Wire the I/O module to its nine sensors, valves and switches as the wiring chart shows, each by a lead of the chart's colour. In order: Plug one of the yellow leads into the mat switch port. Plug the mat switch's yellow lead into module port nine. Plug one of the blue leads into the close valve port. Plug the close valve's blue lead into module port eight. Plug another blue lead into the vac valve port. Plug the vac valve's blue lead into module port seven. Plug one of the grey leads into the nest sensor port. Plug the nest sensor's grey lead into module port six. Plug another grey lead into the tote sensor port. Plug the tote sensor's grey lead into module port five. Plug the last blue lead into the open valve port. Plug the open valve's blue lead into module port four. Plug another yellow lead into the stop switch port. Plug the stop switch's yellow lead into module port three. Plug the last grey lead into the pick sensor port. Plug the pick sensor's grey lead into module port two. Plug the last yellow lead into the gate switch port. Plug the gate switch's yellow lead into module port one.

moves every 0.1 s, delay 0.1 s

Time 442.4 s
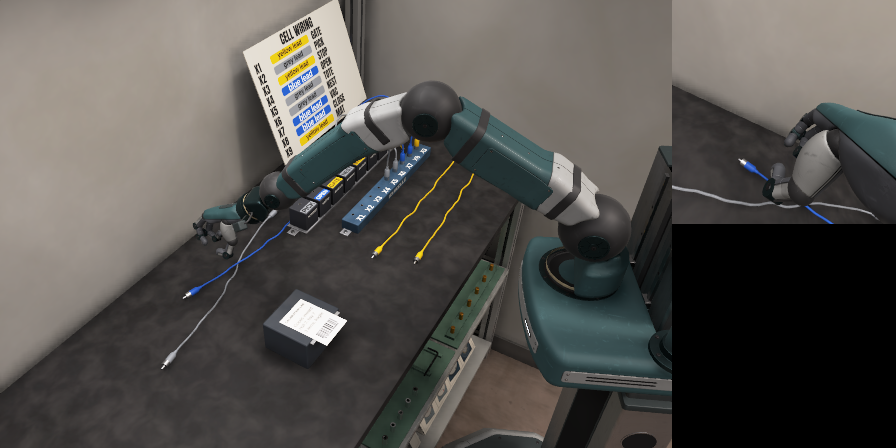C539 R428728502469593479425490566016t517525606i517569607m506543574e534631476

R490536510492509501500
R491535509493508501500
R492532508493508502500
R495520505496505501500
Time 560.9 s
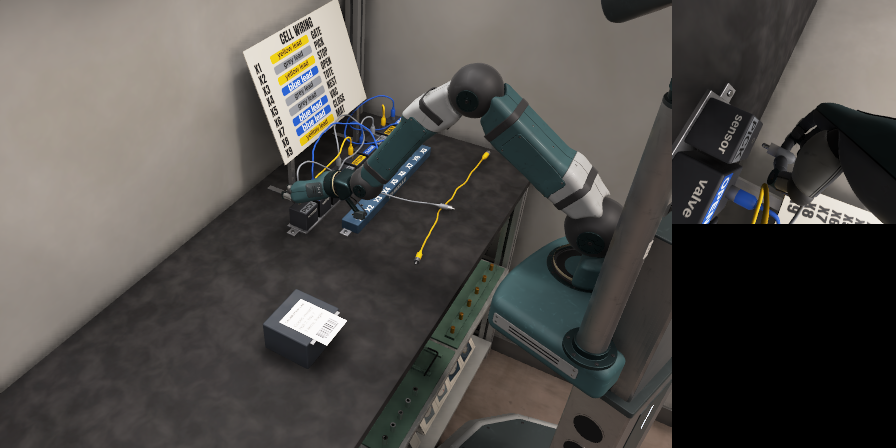C539 R473732567470546584406500467002t518534606i518557608m507545563e561634508

R499510501
R501506499t500508497i502491496
R502503497
R502503497
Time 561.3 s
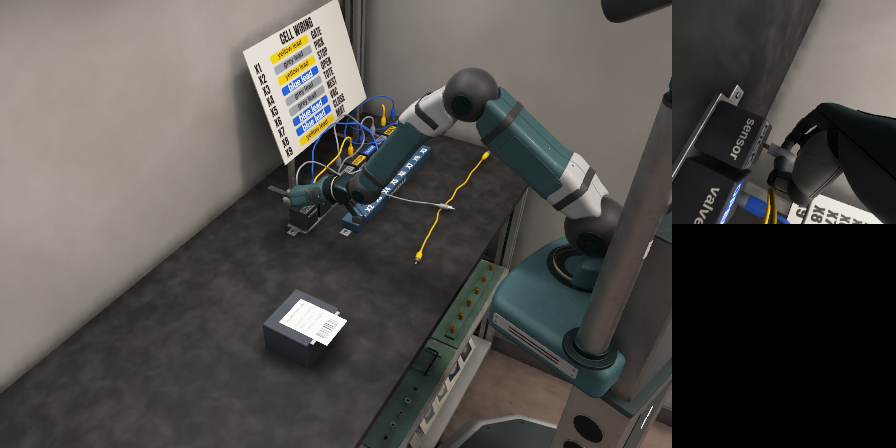C539 R473735567470546584406500467002t518534606i519557608m507545563e560636508

Rt501510495i502489494
Rt502512494i502487493
Rt502513493i502485492
Rt502515492i502484490
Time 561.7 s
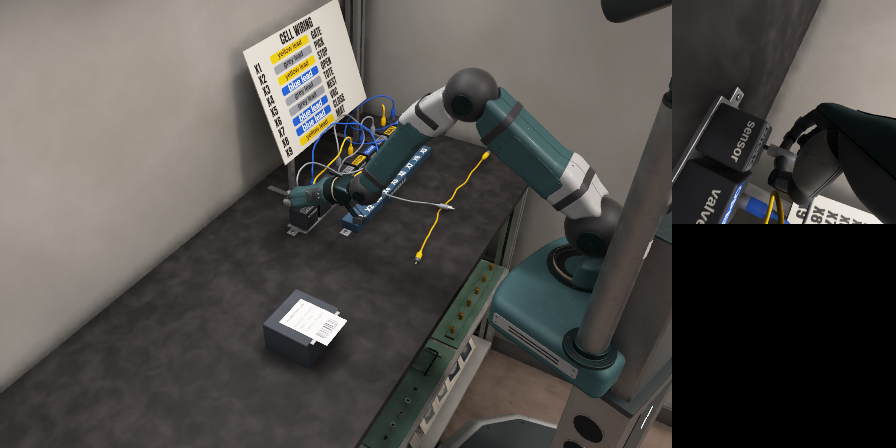C539 R473735567470546584406500467002t518534606i518557608m507545563e560636508

Rt502517490i504483489
Ri504482488
hold
Ri504482489
R502501499
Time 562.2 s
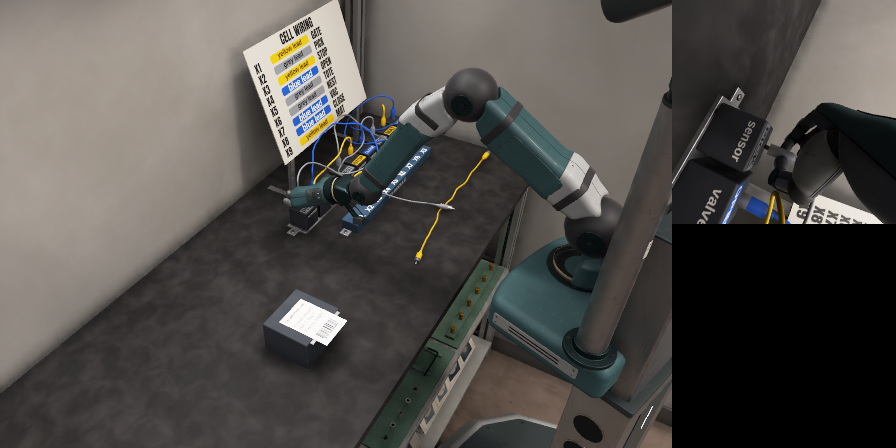C539 R473735567470546584406500467001t518535606i518557608m507545563e560636508

R502503499
R502507500
R502510500
R502513500
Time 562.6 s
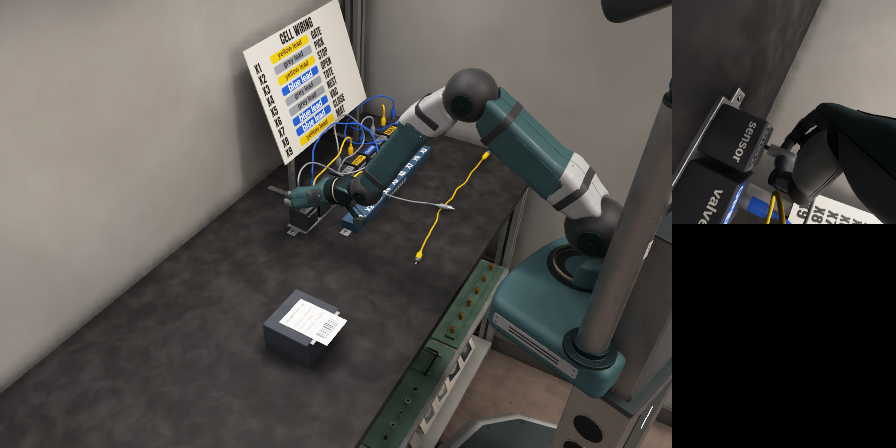C539 R473735567470545584406499467001t517535606i518557608m507545563e559637509

R502514500
hold
R501506500
R501501500
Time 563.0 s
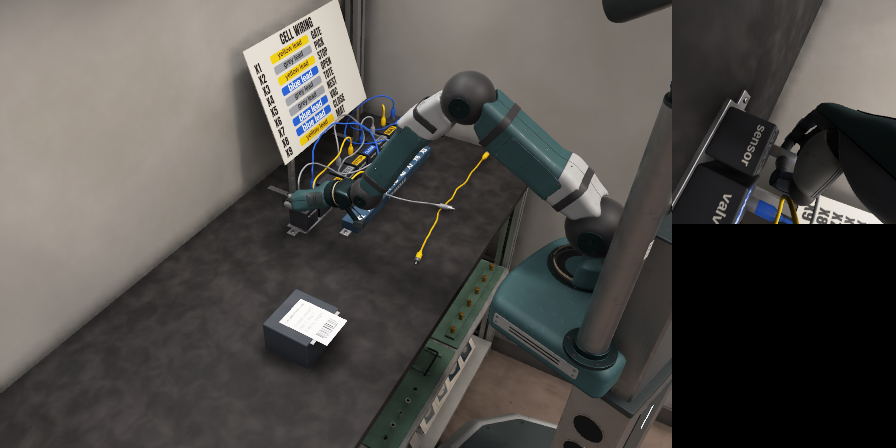C539 R473737567470545584406499467001t516535605i518557608m507545563e559638509

R501499500
R501499500
hold
hold
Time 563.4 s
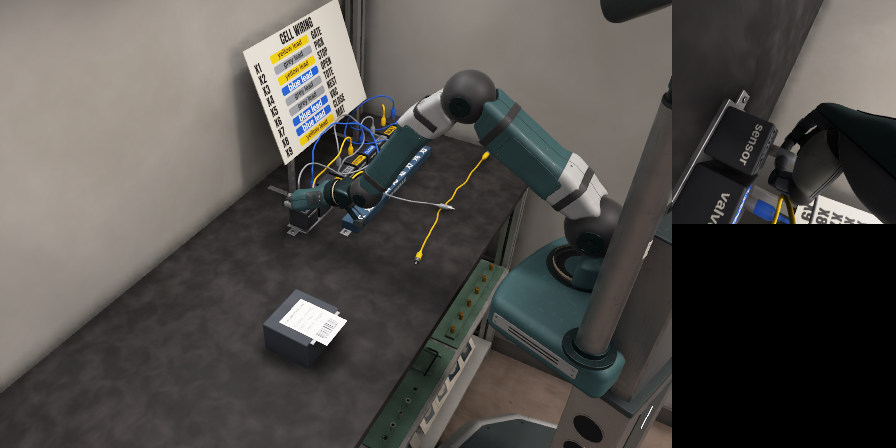C539 R473737567470546584406500467001t518535606i518557608m507545563e559637509

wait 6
Rt501509496i502490495
Rt500499500i500499500
Rt500498500i500502500
Rt500496501i500504499
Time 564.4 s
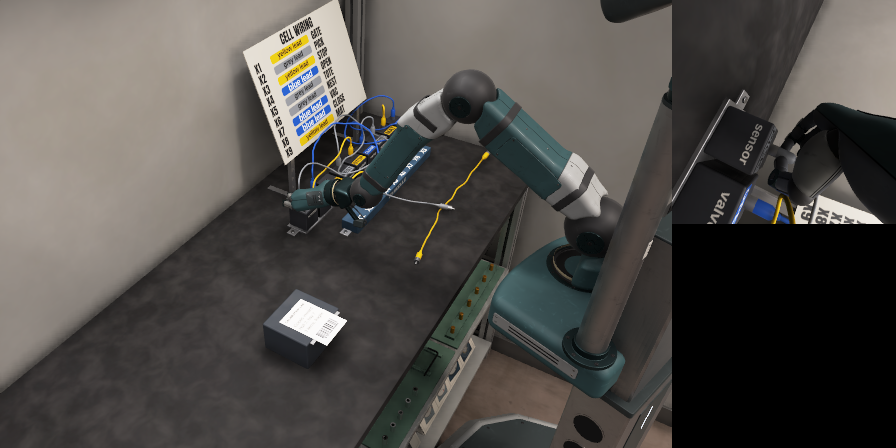C539 R473737567470546584406500467003t518534606i518558609m507545563e559637509

Rt499490500i499511499m500499503
Rt499489501i499513499m500499506
Rt500494501i499509499
Rt500499500i499502500m500500506
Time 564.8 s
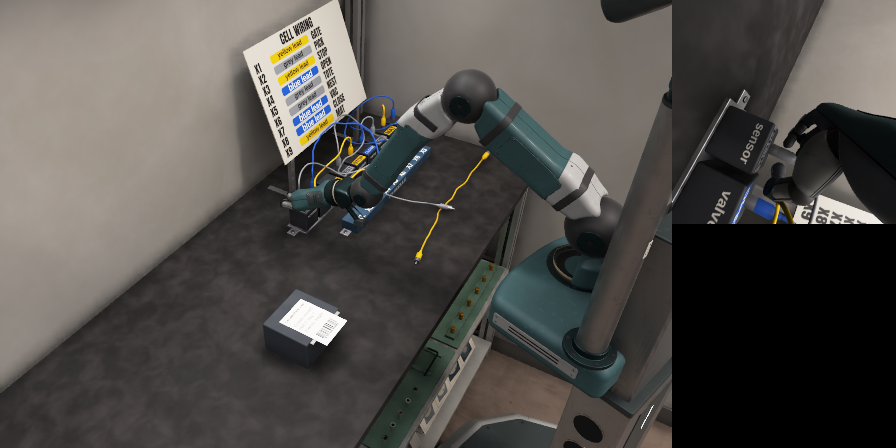C539 R474737567470546584406500467018t517524607i517569608m507544567e559637509

R502497494500499500500m500500505
R506492482500498500500i500498500m500499505
R510483472500497500500
R512473466500496500500
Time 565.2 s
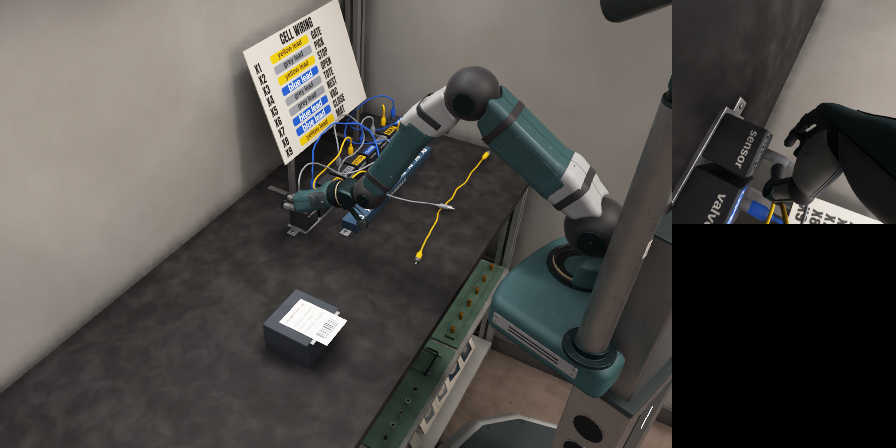C539 R476733560468546583407500464017t517524607i517569608m507543573e562632505

R515463467500495497500
R520455471500495492500
R527456483500496485500
R533464500500496476500
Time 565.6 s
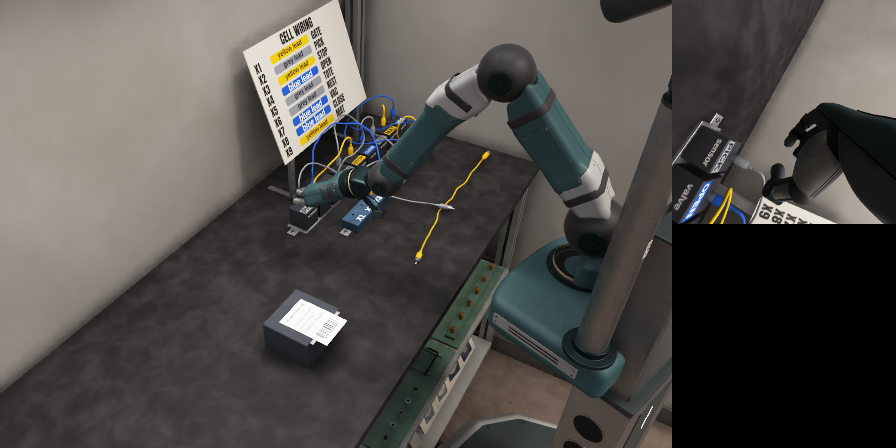C539 R484716548468549581410511458017t517524607i517569608m507543574e576616495

R536476512498496471500
R537487516497496469500
R538496517495495469500
R539501519493494470500
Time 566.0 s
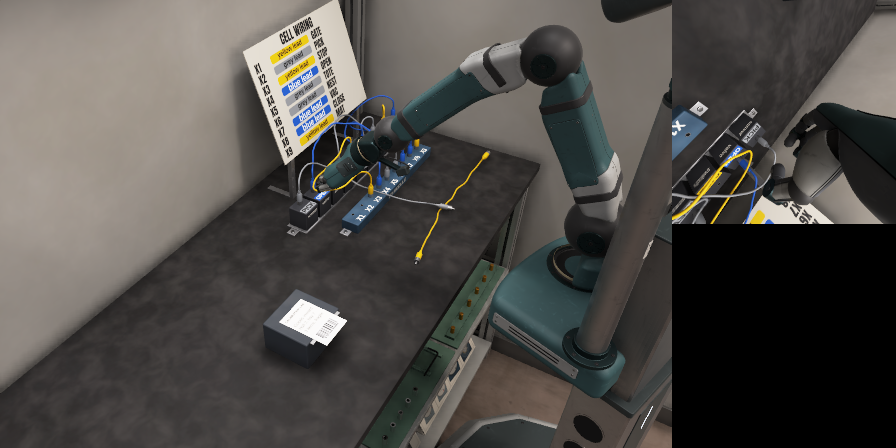C539 R501710553486561578426546451017t517524607i517569608m507543574e587609492

R539504520492494471500
R539506520490493471500
R540506520487492472500
R541506521485492473500
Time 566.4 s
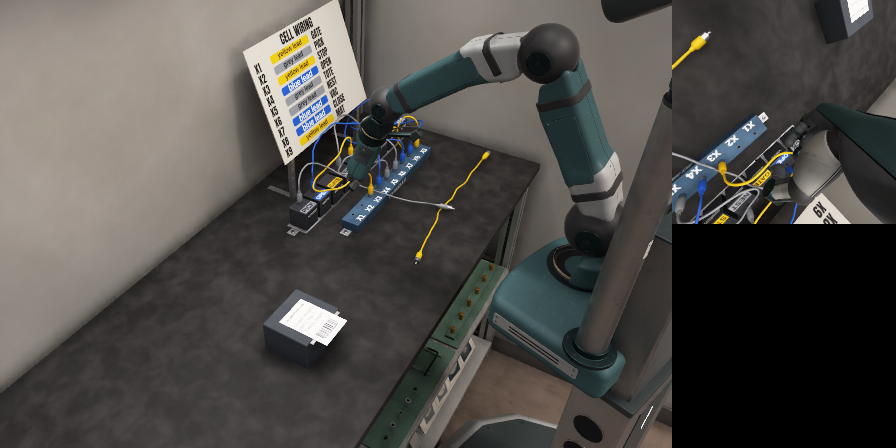C539 R517713560506573568455563436017t517524607i517569608m507543574e586612498

R541506521483493475500
R541506521481493477500
R540508521478493479500
R540510520476493480500
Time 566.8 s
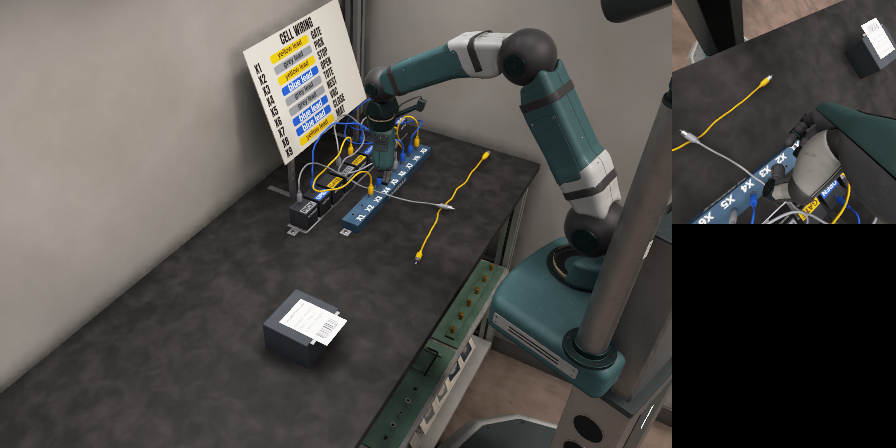C539 R536716568526583549485553417017t517524607i517569608m507543574e581620511

R537516518476494483500
R533525516477495487500
R527531513480497490500
R520533509484498493500
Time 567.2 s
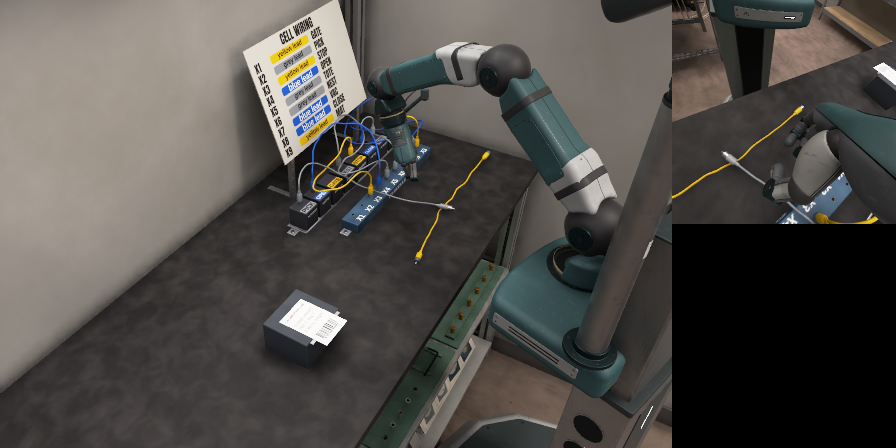C539 R551725575540589522500525403017t517524607i517569608m507543574e577636528

R516533507487499495500
R514532506489499496500
R512532506490499497500
R512532506490500497500
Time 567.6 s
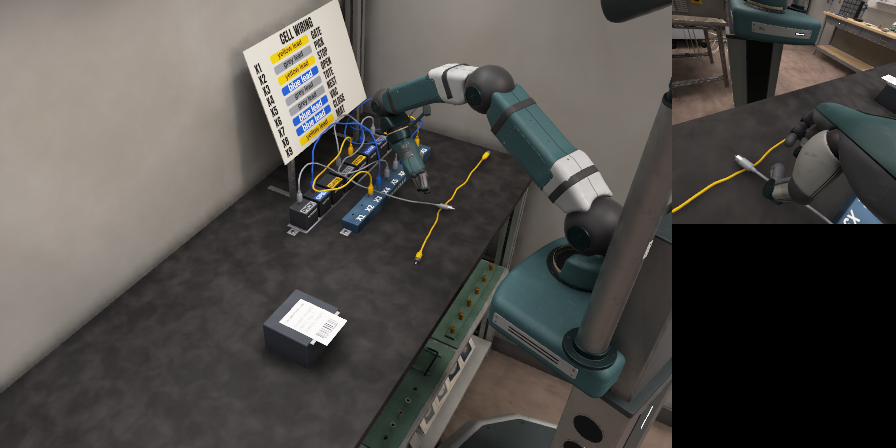C539 R558739577545589507502507400017t517524607i517569608m507543574e575651537

R509525504492500498500
R505513501
hold
R499499499
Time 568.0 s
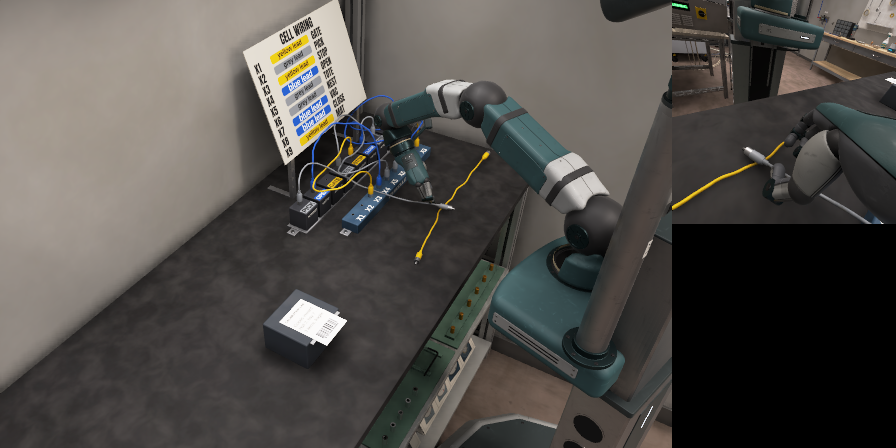C539 R561746578547588501503500400017t517524607i517569608m507543574e575659541

hold
R505503500500501500500
R515510498500503500500
R521515497500504500500
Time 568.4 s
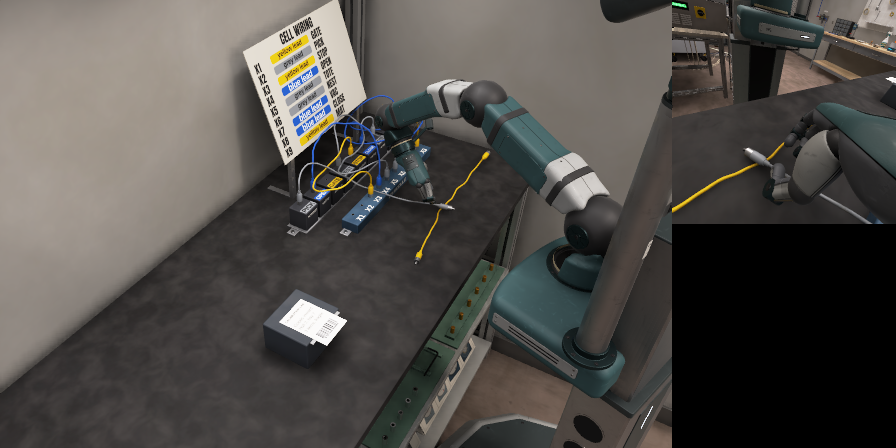C539 R563748578547588500501500400017t517524607i517569608m507543574e576658542

R519516498500504500500
R513516498
R508517498500501500500
R504513499
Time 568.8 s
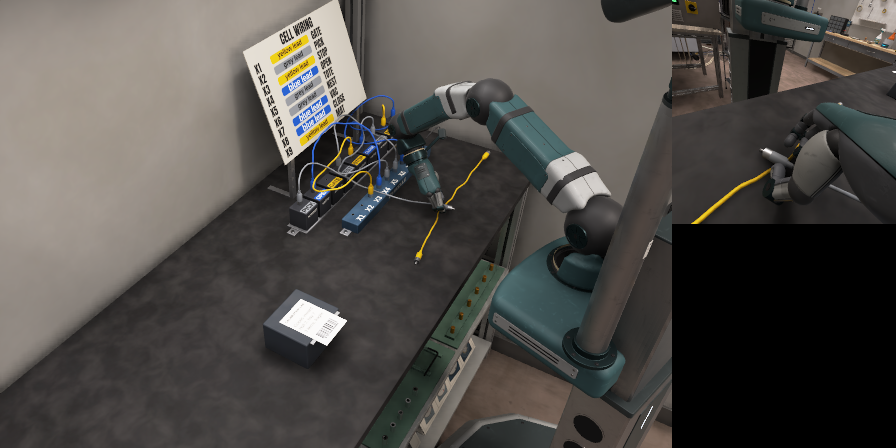C539 R569755577547588498497500400017t517524607i517569608m507543574e579659544

hold
hold
R500500500
hold
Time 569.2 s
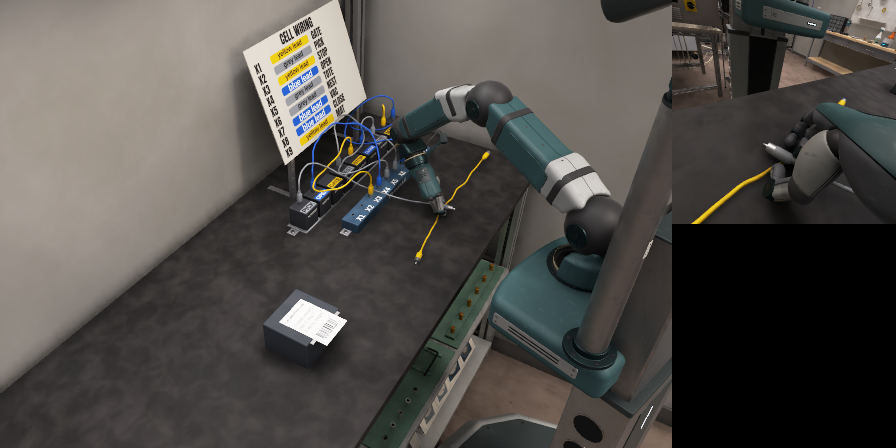C539 R570757577547588498497500400017t517524607i517569608m507543574e579660544

hold
hold
Rt501504500i501495500
hold
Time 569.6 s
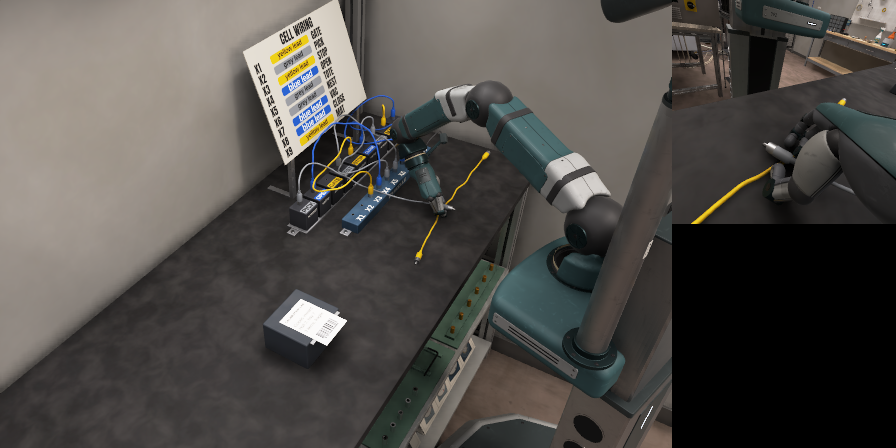C539 R570757577547588498497500400016t517525607i517568608m507543574e579660544

Ri500495500
Rt500503500i500495500
Ri501495500
Rt500499500i501495500
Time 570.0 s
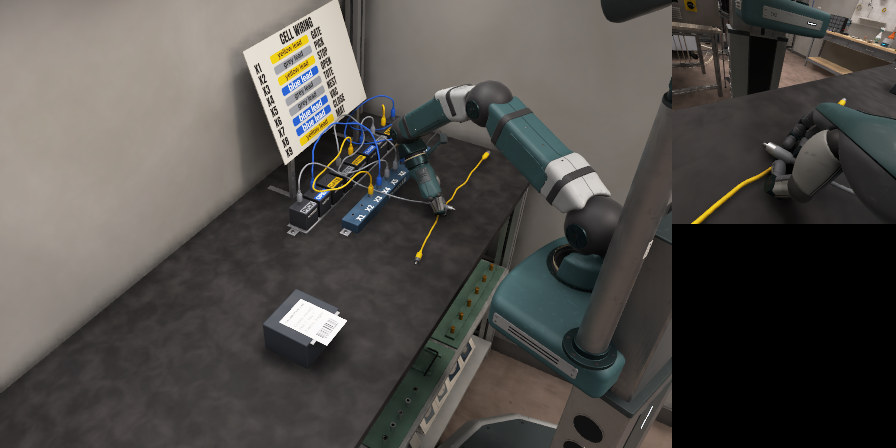C539 R570757577547588498497500400009t518529607i518562608m507543574e579660544

Rt500497500i501495500
Ri500495500
Ri500495500
Ri500495500
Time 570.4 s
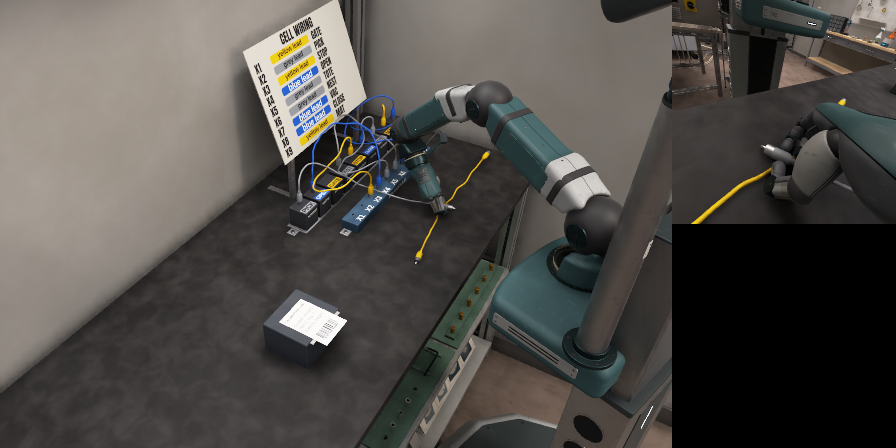C539 R570757577547588498497500400008t518527607i519556608m507543574e579660544

Ri501495500
Ri500499500
Rt500508497i501495496m500500499
Rt501515494i502489492m500500497
